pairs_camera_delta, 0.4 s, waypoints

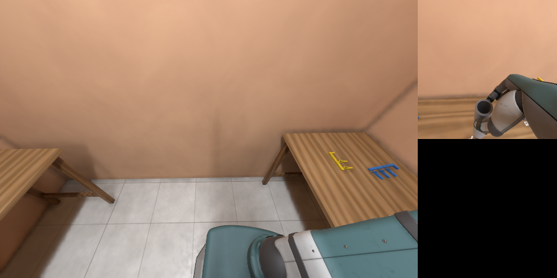R 855 176 323, 25 28 93, 86 37 -34, 18, tips 15 23 124, 15 67 125, 7 45 63. Base. Head 8 46. Camera 719, 0 -69 -72

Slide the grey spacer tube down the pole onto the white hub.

position x=+0 y=+14 z=+14 rotation rx=+1.5 ry=+1.7 rz=+0.4 grip=-15 thumb thumb_x=+1 thumb_y=+17 thumb_z=-4 index index_x=+2 index_y=-16 index_z=-4 | base forward=+0 left=+0 turn_left=+0.0
